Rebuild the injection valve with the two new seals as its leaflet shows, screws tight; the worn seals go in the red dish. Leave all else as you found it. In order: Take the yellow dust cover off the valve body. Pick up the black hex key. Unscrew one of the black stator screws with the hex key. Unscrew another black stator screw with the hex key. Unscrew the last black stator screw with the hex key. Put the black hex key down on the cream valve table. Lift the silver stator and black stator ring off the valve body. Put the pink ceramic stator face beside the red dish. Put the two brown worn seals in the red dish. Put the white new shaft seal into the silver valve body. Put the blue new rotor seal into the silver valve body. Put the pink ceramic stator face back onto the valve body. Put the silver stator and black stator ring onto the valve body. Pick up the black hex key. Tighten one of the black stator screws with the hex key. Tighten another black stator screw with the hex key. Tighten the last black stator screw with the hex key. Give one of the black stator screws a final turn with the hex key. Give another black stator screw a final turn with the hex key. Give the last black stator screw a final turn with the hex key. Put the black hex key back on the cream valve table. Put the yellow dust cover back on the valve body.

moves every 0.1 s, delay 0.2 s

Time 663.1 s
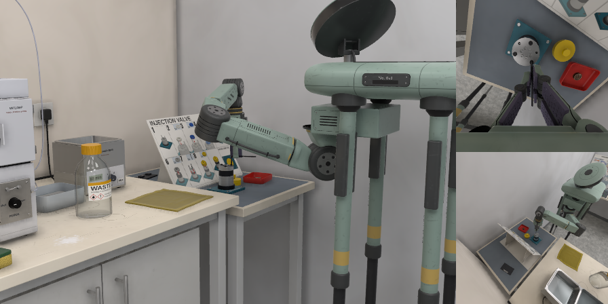C509 R507581746504600499525500597003e488542660

R496501494500556501500e501498498
R495501495500557501500e500500498
R495501496500553500500e500500499
R497501498500535500500e500500499
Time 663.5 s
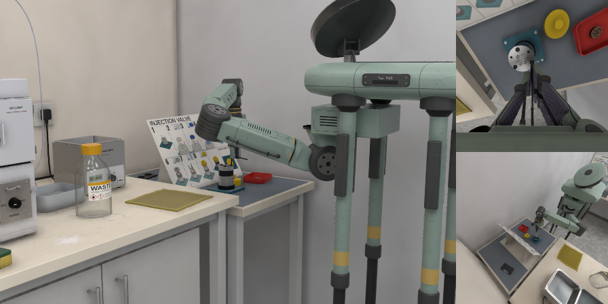C509 R505581743502600496586500552003e488542659

R499501499500516500500
hold
hold
R503501501500489500500
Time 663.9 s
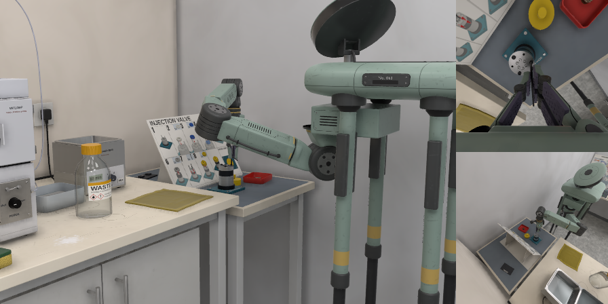C509 R504580742501600496599500516004e488541659

R505500501500476500500
R504497501500482500500
R501493501500489500500
R497494503500476499500
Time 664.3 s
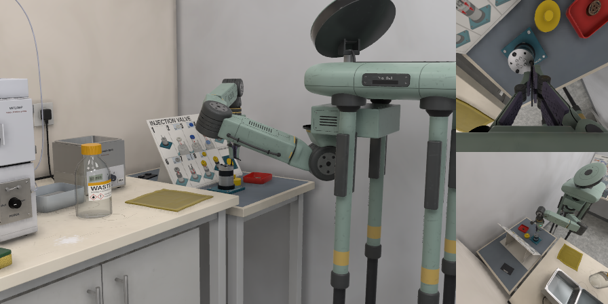C509 R505581743501600496593500536003e489539658

R493498506500457500500
R490500508500447500500e506486499
R489500508500445500500e501498501
R487500509501446500500e501498502
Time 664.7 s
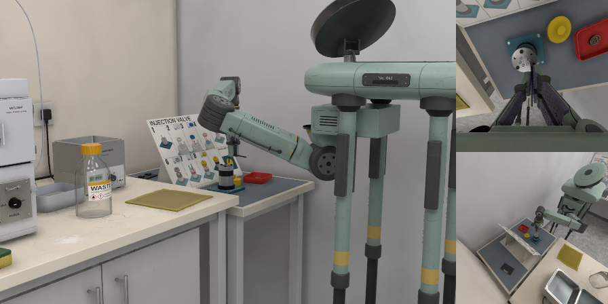C509 R503579745504600497561500579003e492533658

R487500509500449500500e499502503
R492500506500462500500e498504503
R497502503500478501500e499502501
R499502502500491501500
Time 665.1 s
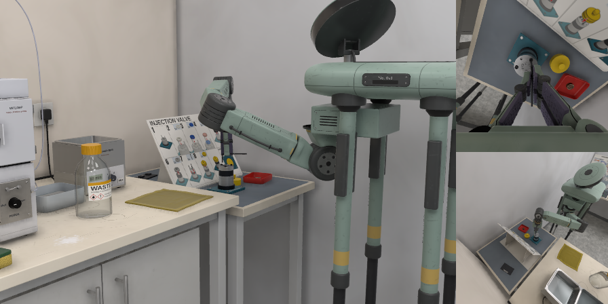C509 R498579748505600500495500600003e491534659

R500500501500497500500
hold
hold
R500501499
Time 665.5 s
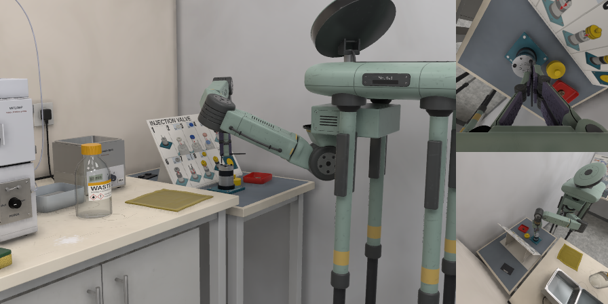C509 R498579749505600501486500599003e491534660

R501502500
R500504500
R500505500
hold
hold
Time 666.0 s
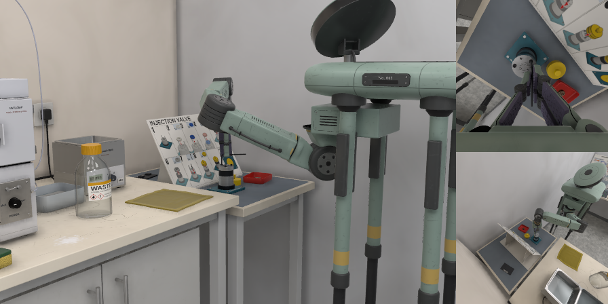C509 R498580749505600501486500599003e491534659

hold
R501500496500522500500
R501500493500544500500
R499500492500553500500
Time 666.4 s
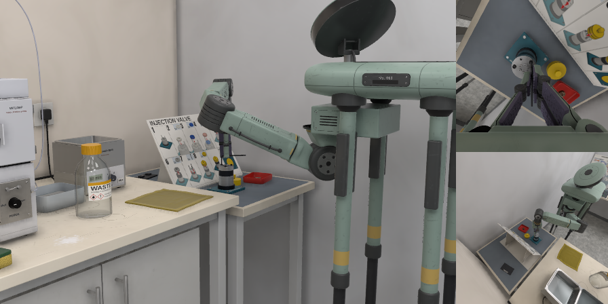C509 R498581749504600500489500599003e491535659

R498500493500553500500
R497500494500555500500
R496500495500555500500e499503500
R495500496500554500500e500501500
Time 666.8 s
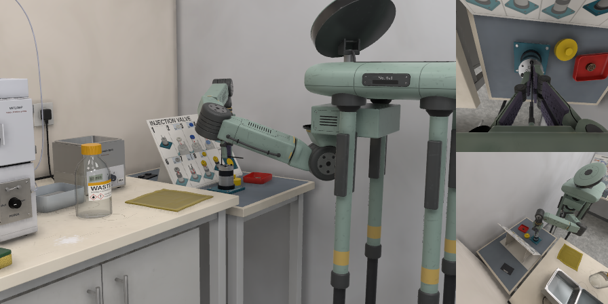C509 R497581745504600498561500579003e489541659

R495500497500554501500e502495498
R494500498500555500500e500500499
R494500499500556500500e500499498
R494501500500557500500e501498498
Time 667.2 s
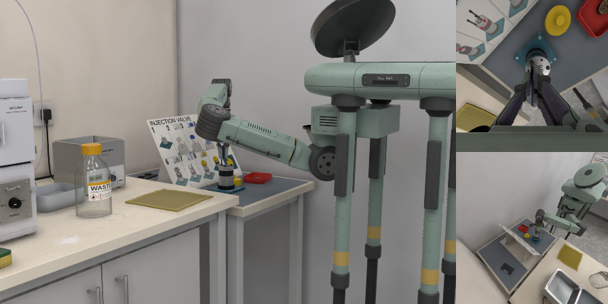C509 R494581743501600495599500514003e488541659

R494501501500553500500
R497501501500536500500
R499501500
hold
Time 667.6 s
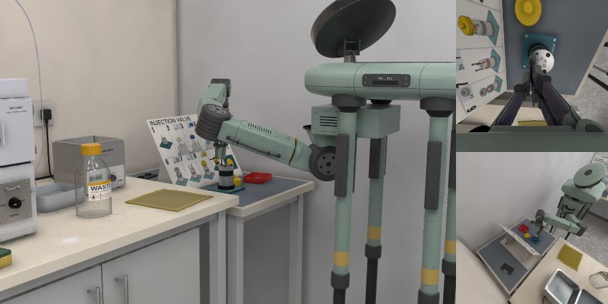C509 R492580744498600496583500445005e488542659

hold
R503501499500488500500
R505500498500475500500
R505497498500482499500
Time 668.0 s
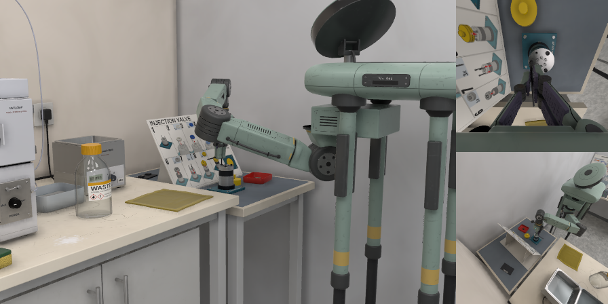C509 R491581744497600497582500443004e488542659

R503493499500488499500
R505494497500475499500
R508497495500456500500
R511500494500447500500
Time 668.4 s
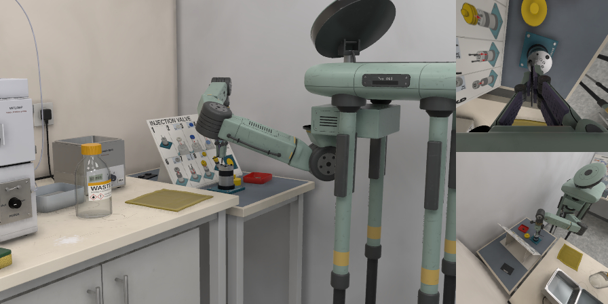C509 R494579743499600496597500475003e490538657

R511500496500445500500
R510500498500444500500e504492495
R508500499500445499500e500500497
R507500500500446499500e498503498
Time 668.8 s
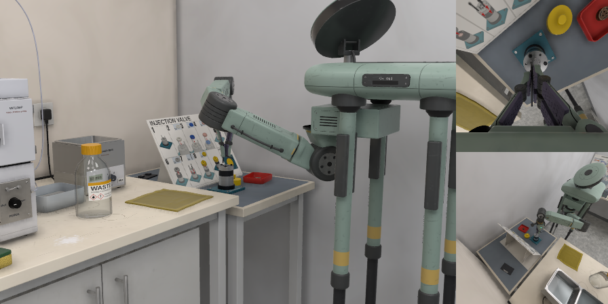C509 R498579741502600496590500545003e492532654

R506500501500445500500e498504498
R505500502500445500500e499502498
R503500502500445500500e498505498
R501500501500446500500e499503497
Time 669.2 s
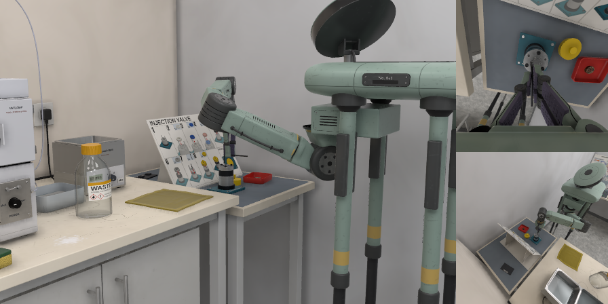C509 R501579741504600499529500596003e492533653

R499501501500449500500e499503497
R499501501500462499500
R499501501500478499500
R499501501500491500500
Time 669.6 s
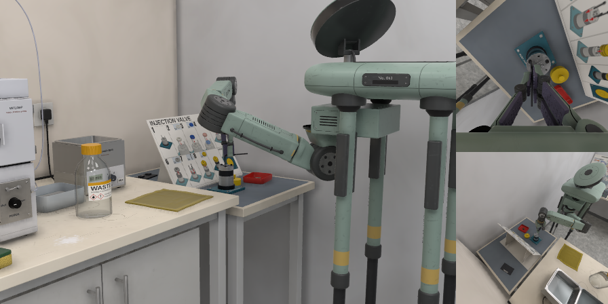C509 R501579742504600503450500587003e492534652

hold
R500500500500500500500
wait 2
R500501500
R500502500
R500504500
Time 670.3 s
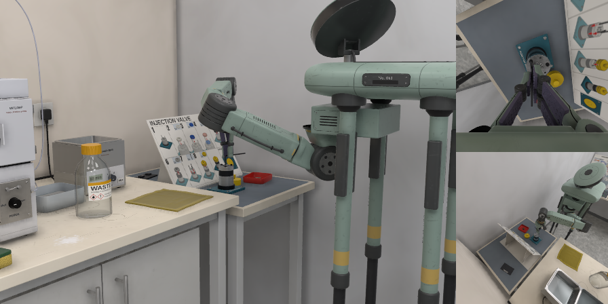C509 R501579742504600503443500582003e492533651

R500505500
hold
hold
R502500497500521500500e495512502
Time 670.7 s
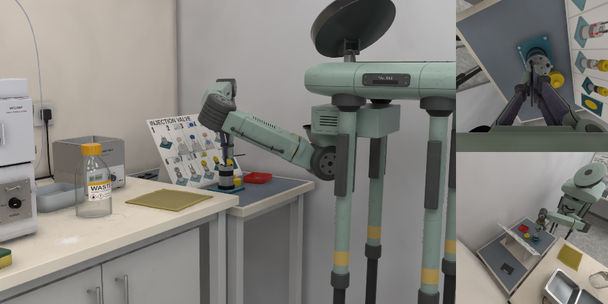C509 R501581742504600503443500582003e492534651

R503500494500543500500
R503500493500552500500
R501500493500554500500
R500500493500556500500e496511502
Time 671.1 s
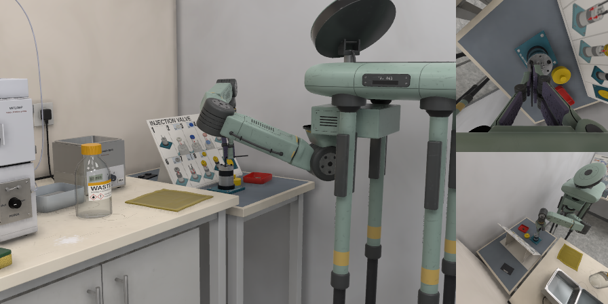C509 R502581740505600501479500598003e489540652

R499500493500555500500e498505500
R497500493500555501500e502495497
R496500494500555500500e501498498
R495500495500555500500e502496498
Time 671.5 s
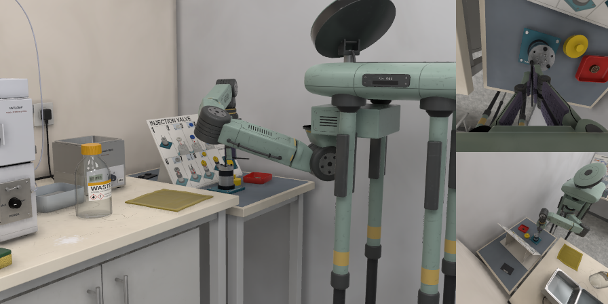C509 R501581737504600498546500589003e488543652

R494500496500557500500e500500499
R494500497500557501500e501497498
R494500498500553501500e500500498
R497500499500534500500e499503499
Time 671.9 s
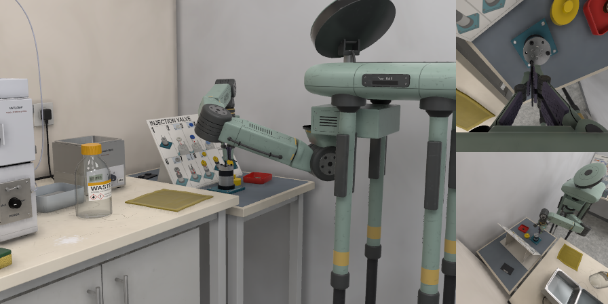C509 R499581735502600496595499531003e489541650

hold
hold
hold
R503501500501488500500
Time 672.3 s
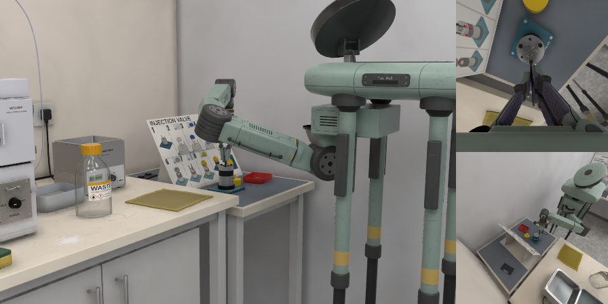C509 R497581735499600495599500484004e489541650

R505500500500475500500
R505498500500481500500
R502495500500492500500
hold
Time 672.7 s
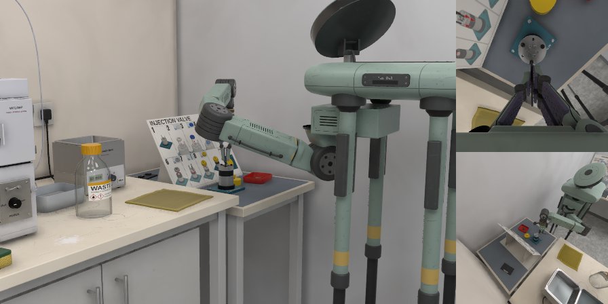C509 R498581735500600495600500502003e490539650

R500498500
hold
hold
R500492500
R501486499500497500500
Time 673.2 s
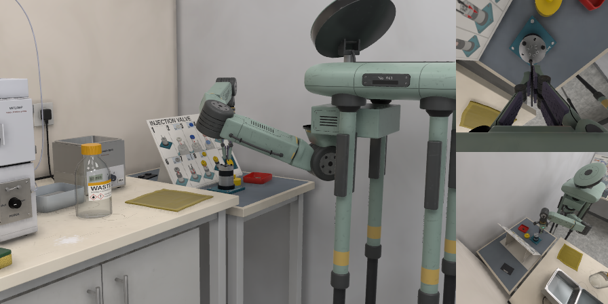C509 R499579735500600495600500509003e490538650

R510490494500480500500
R519497488501461500500
R523503485501453500500e508490480
R523507486501452500500e505497482
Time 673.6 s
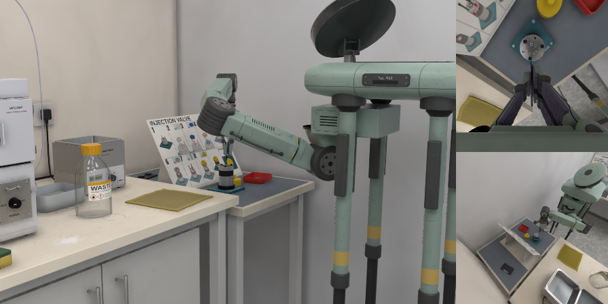C509 R500576734501600496598500521003e492535649

R522511487500451500500e501505485
R522513486500450500500e501505485
R521513487500451500500e501505486
R520514487500451500500e499509488
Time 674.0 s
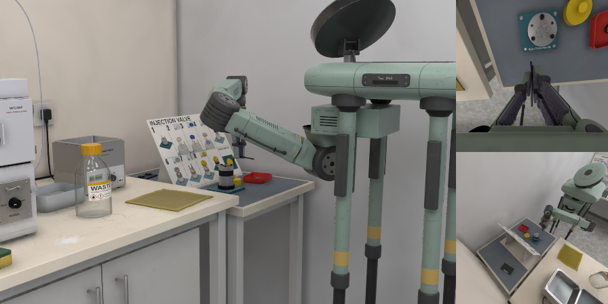C509 R510578727502600498560500580003e494532641

R516519490500450500500e499508490
R511524493500450501500e498508493
R508526495500452501500e500504495
R508526495500452500500e499506496
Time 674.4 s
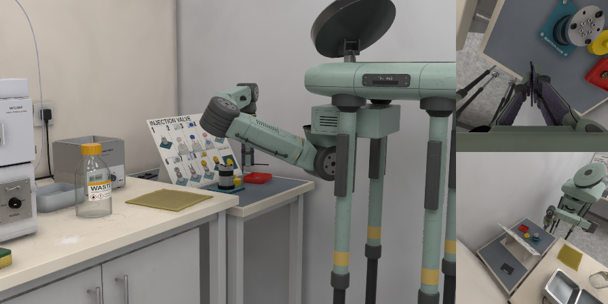C509 R518585722502600500491500600003e494535635

R508527494499450500500e502498496
R507526495499454500500e513475496
R505523497500471501500e515471497
R501519499e508485500
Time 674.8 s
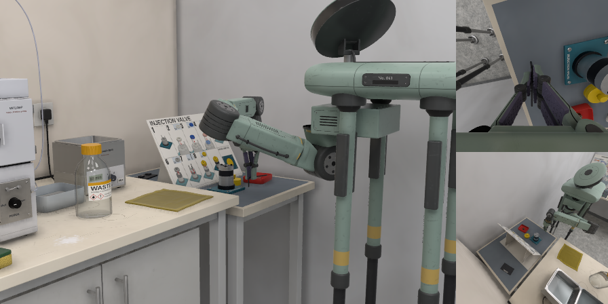C509 R522597720500600500427500569003e494536633

R497514501e500499502
R494508503e496506502
R494504504e494510502
R493505504e493513502
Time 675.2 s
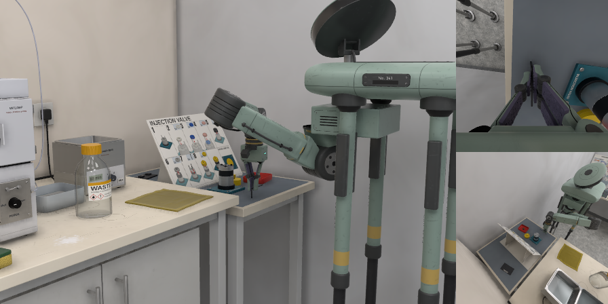C509 R522605719500600500412500548003e497529634

R491507504e492515502
R491509504e492515502
R492511504e493513503
R493510503
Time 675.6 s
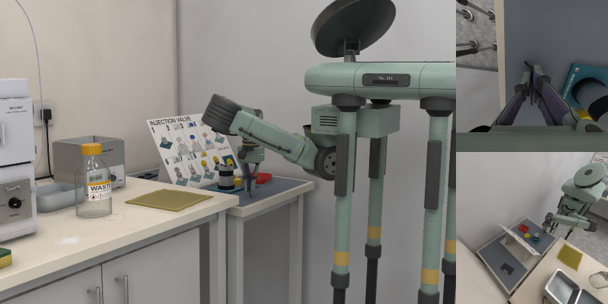C509 R519607721500600500412500548003e494535635

R495508502500500500500
R497506502
hold
R499502501500500500510
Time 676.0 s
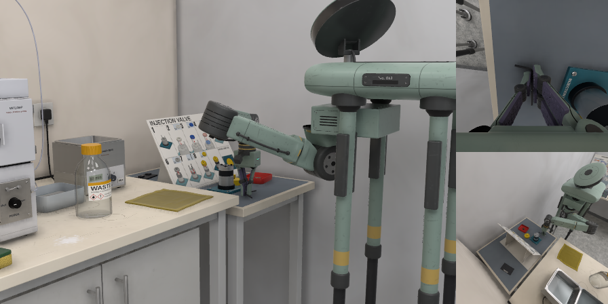C509 R517611722500600500412500548003e493537636

hold
hold
hold
hold
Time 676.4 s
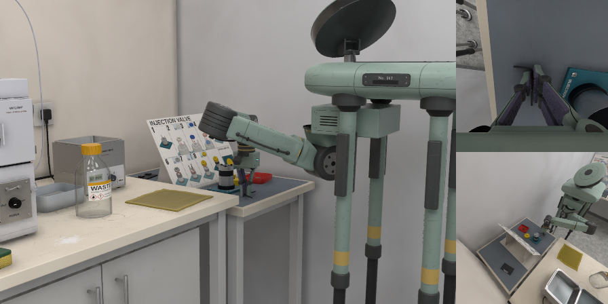C509 R516611722500600500412500548007e493538636

hold
hold
hold
R500489500
R499476502500500500529
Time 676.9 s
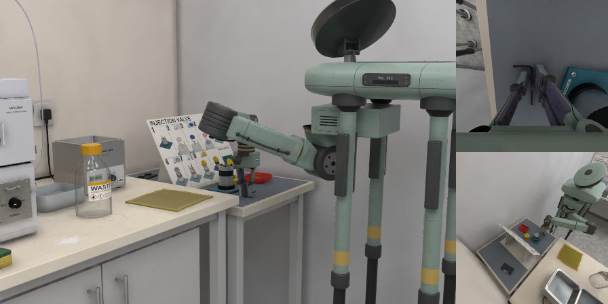C509 R516611722500600500412500548015e493538636

R498464508
R497457515e503487511
R496455518500500500500e496499517
R495457520e495500521
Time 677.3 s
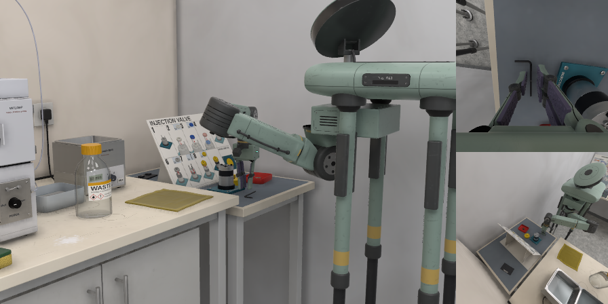C509 R516602724500600500412500548021e494534636

R493470528e496495529
R490484537e497494537
R488494544e497497543
R488498547
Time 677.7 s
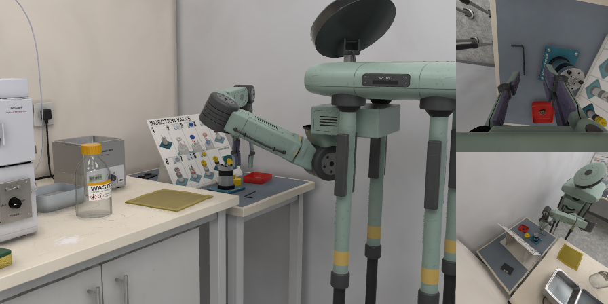C509 R514585733500600500412500548045e493532646

R488500549
R488503547
R489513540
R491524533
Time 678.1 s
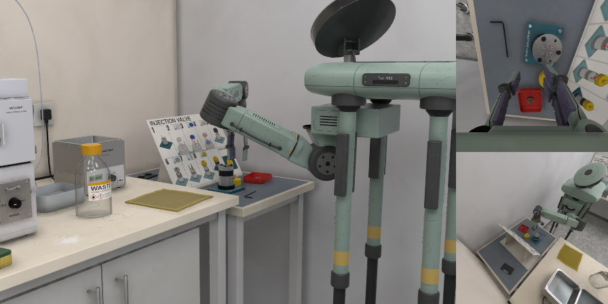C509 R509583753501600499412501548045e493531665

R494529524
R496527517
R497519510
R498510505
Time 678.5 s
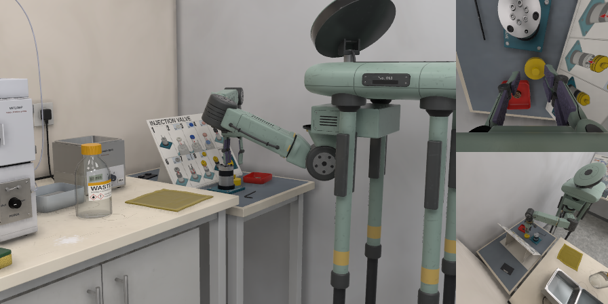C509 R505591768501600499412501548045e493536679

R499505502
hold
hold
hold
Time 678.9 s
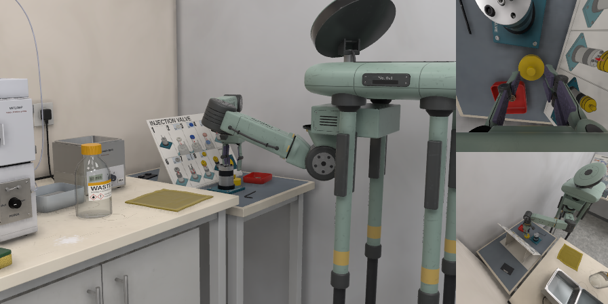C509 R504597771500600500412500548045e493538681

R501511500
R502521500
R501519500
R501510501
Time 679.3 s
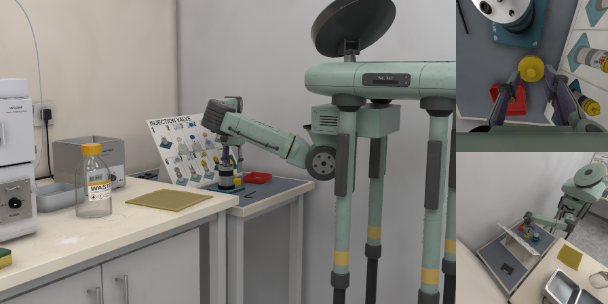C509 R505600770500600500412500548045e492539681

R500504500
R500502500
hold
hold
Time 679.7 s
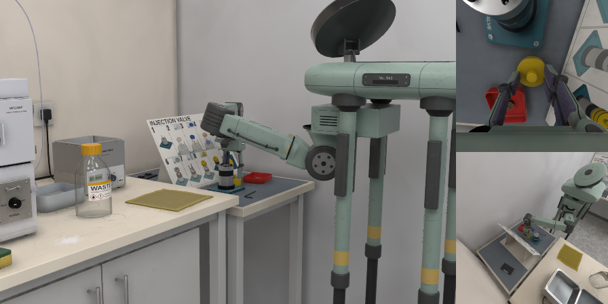C509 R505604771500600500412500548045e492541681

R500500500500500500465
hold
hold
hold
hold
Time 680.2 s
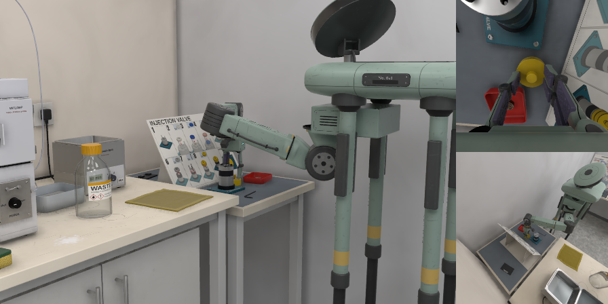C509 R505604771500600500412500548038e491541681

hold
hold
hold
hold
